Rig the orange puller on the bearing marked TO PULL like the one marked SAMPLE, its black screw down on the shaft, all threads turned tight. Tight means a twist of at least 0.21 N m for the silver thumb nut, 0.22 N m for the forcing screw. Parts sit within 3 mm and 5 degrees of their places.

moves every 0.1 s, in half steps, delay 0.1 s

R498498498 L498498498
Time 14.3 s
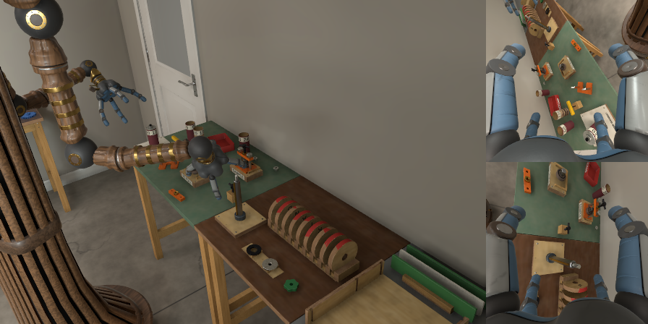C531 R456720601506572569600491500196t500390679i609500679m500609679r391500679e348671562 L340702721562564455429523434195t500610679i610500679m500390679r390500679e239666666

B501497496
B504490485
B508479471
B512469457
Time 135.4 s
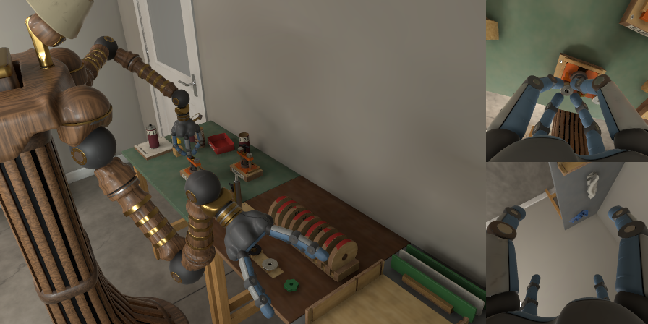C531 R513679416566557452555419479196t500390679i609500679m500609679r391500679e439733485 L414753701500600500598500521026t500523678i523500679m501477678r477500679e330628732

L498496498500410500500
L498498498500408500500m500499500
L498500500500408498500i502500500r498500500e492518503
L498500500502408498500t500501501m500499501r498500501
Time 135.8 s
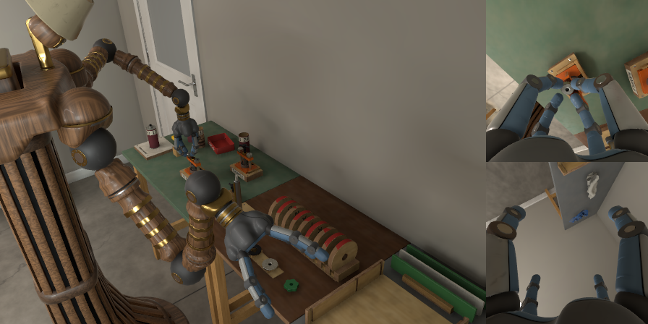C531 R513679416566557452555419479196t500390679i609500679m500609679r391500679e440733484 L414753701500600500562500579029t500524677i524500678m501476678r476500678e328631732

L498498500500408500500e500518500
L498500498500408500500t500501501i501500501m499499501
L500498500500408500500
L498498498500408500500e494520503
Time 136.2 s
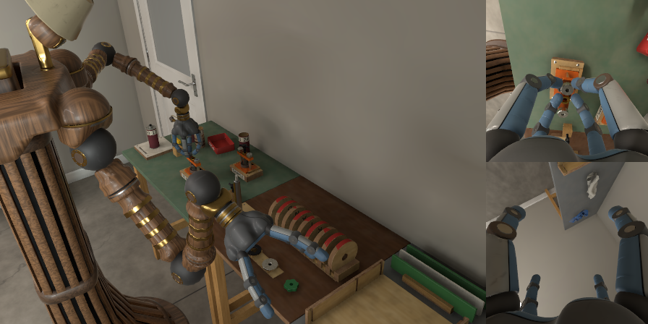C531 R513679416566557452555419479196t500390679i609500679m500609679r391500679e440733484 L414753701500600501495499600031t500526679i526500679m500474679r474500679e326635732

Re495498505 L498500498500408500500
L498500500500408500500e496522501
L498500498500408500500
L500496500502410500500
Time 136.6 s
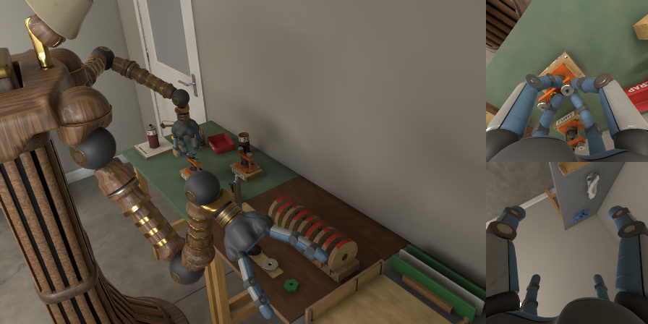C531 R513679416566557452555419479196t500390679i609500679m500609679r391500679e439733484 L414753701500600500431500572032t500526679i526500679m500474679r474500679e324640733

L498500498500410498500e496524499
L498500498500408498500
L498498500500406500500
L498498500500404500500e494526499
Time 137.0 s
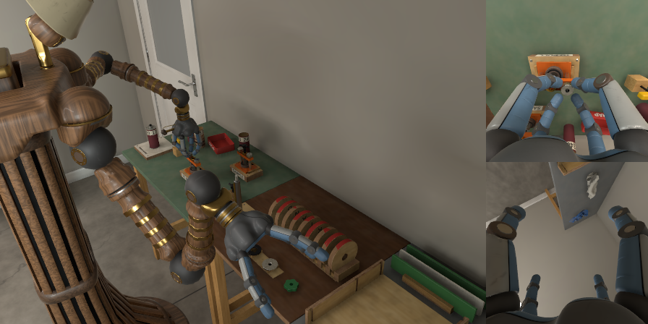C531 R513679416566557452555419479196t500390679i609500679m500609679r391500679e439733484 L414753701500600500400500500032t500526679i526500679m500474679r474500679e321647732

L498500500500404500500
L498500498500404500500e496532497
L498500498502404498500
L498498500502404498500e492528497
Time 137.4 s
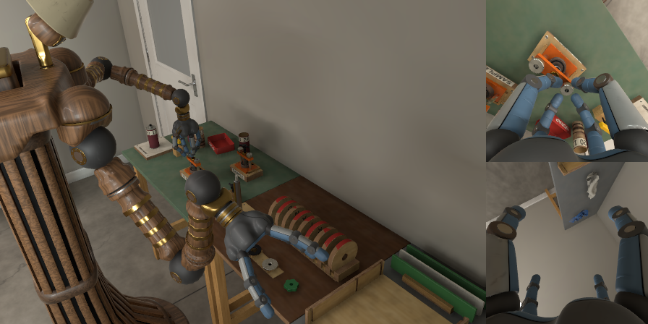C531 R513679416566557452555419479196t500390679i609500679m500609679r391500679e439733485 L414753701500600500421500439032t500526679i526500679m500474679r474500679e319652732

L498498498500404500500
L500498498500404500500
L498500500500404498500e493534493
L498500500500404498500
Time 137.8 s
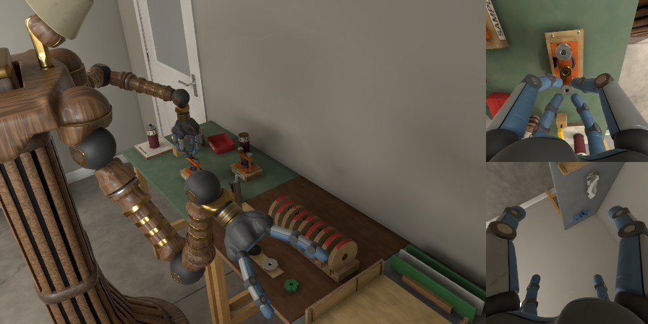C531 R513679416566557452555419479196t500390679i609500679m500609679r391500679e439733484 L414753701500600500493500400032t500526679i526500679m500474679r474500679e316661731

L498498498500404500500e495536493
L498502498500404500500
L498504500502410500500e497540490
L498504498502442500500
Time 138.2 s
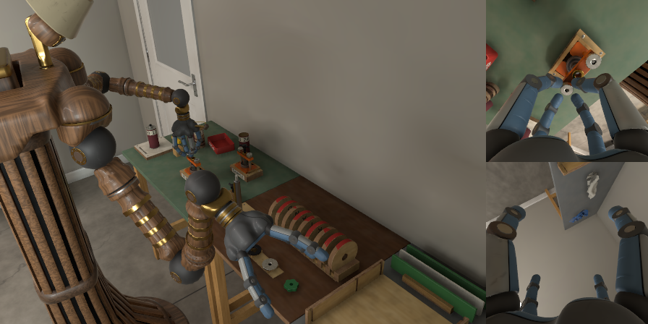C531 R513679416566557452555419479196t500390679i609500679m500609679r391500679e439733485 L414753701500600500561500421032t500526679i526500679m500474679r474500679e314670729

hold
L498500500500498500500t500501501
hold
Lt500499501i497500500m500503500r502500500
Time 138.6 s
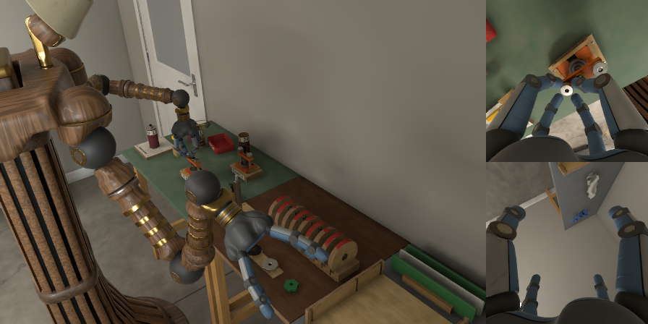C531 R513679416566557452555419479196t500390679i609500679m500609679r391500679e439733485 L414754701500600500568500427031t500525679i526500679m500474679r474500679e314671728

Lt500495500i494500500m500506500r505500500
hold
L498502500500502500500t500498499i497500498m500503498r503500499
L498500498500504500500t500496498i493500496m500507496r506500497
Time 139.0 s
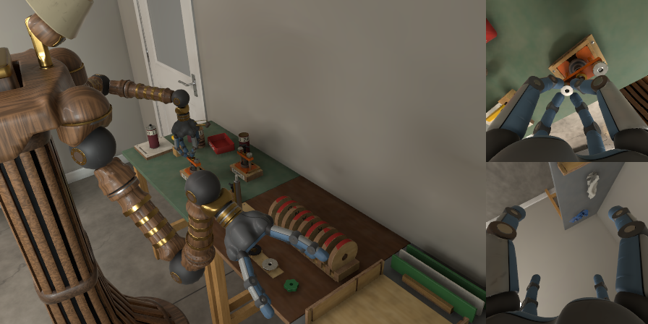C531 R513679416566557452555419479196t500390679i609500679m500609679r391500679e439733485 L414754701500600500568500426024t500522679i522500680m499478680r478500679e314671728

L498500498500508500500t500494496i491500494m501509494r508500495
L498498498500516500500m501509496
L498498498500546500500t500496498i493500497m501507497r506500497e509476507
L498498498500578500500i493500497
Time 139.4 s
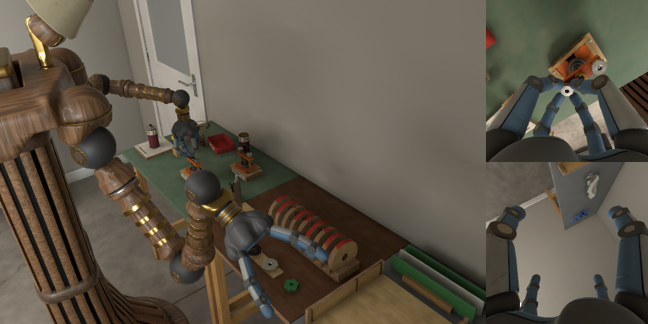C531 R513679416566557452555419479196t500390679i609500679m500609679r391500679e439733485 L414754701500600500553500415023t500521678i522500678m500479678r479500678e314668729

L498498498500592500500t500495498i492500496m501508496r506500497e513460510
L498498498500594500500t500494497i490500495m500509495r507500496
L498498498500596500500t500493497i489500495m501511495r509500496e513462508
L498498498500596500500i489501495
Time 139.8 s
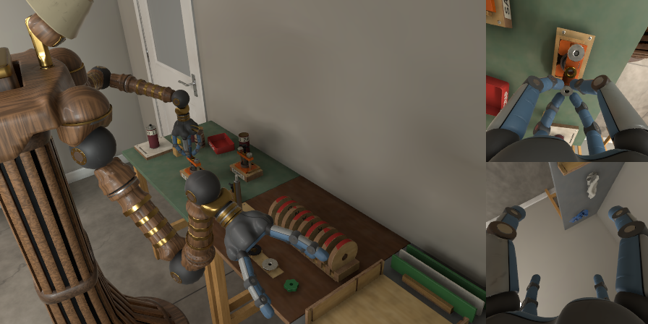C531 R513679416566557452555419479196t500390679i609500679m500609679r391500679e439733485 L414754701500600501492501400023t500521678i522500678m500479678r479500678e316662730

L498498498500594500500
L498498498500594500500m501511494r509500495e515464506
L498498500500596502500
L498498500500596502500
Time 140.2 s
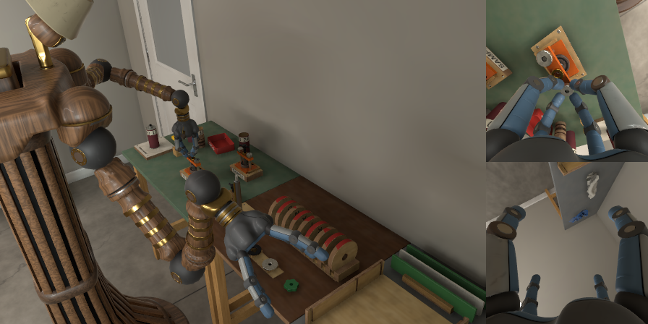C531 R513679416566557452555419479196t500390679i609500679m500609679r391500679e440733484 L414754701500600501427501431022t500521678i521500678m500479678r479500678e318654732

L498498498498594500500e514472502
L498498498500594500500
L498498498500594500500
L498498498500594500500e514472502
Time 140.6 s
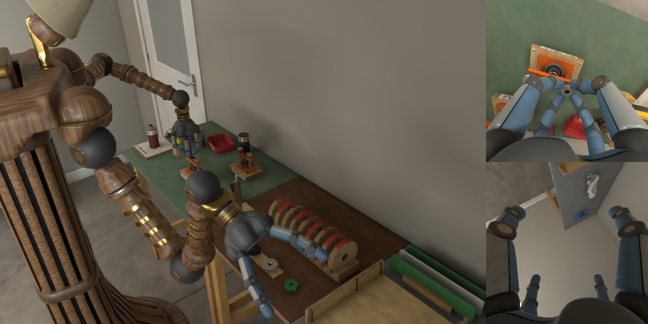C531 R513679416566557452555419479196t500390679i609500679m500609679r391500679e439733485 L414754701500600500400500507022t500521678i521500678m499479678r479500678e321646733

L498498498500596500500
L498498498500596502500
L500498500500594500500e520478499
L498498500500594500500
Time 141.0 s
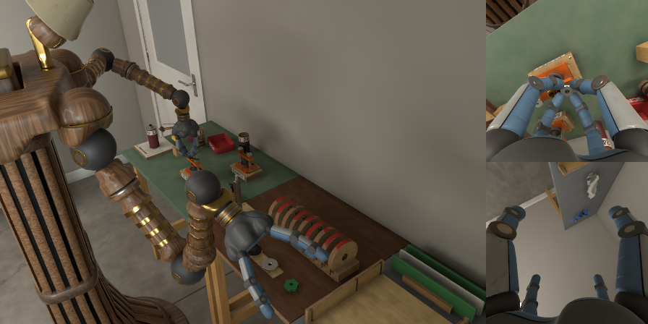C531 R513679416566557452555419479196t500390679i609500679m500609679r391500679e440733484 L414754701500600500431500572022t500521679i521500678m499479678r479500678e324640733

L498498498500596500500e514476500
L498498498500596500500
L498498498500594500500e518482498
L498498498500594500500t500493496m501510496
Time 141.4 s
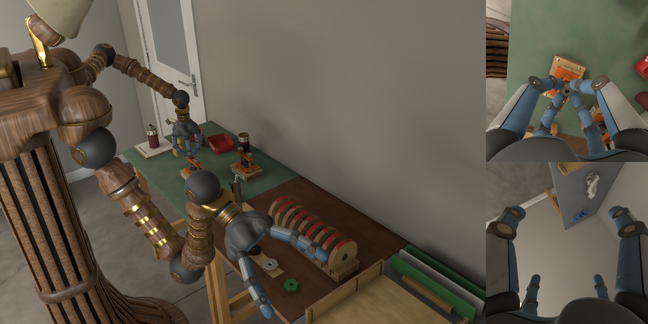C531 R513679416566557452555419479196t500390679i609500679m500609679r391500679e439733485 L414754701500600500488500599022t500521679i521500678m499479678r479500678e326636733

L498498498500596500500e516482498
L498498498500596500500
L498498498500594500500e516484498
L498498498500594500500
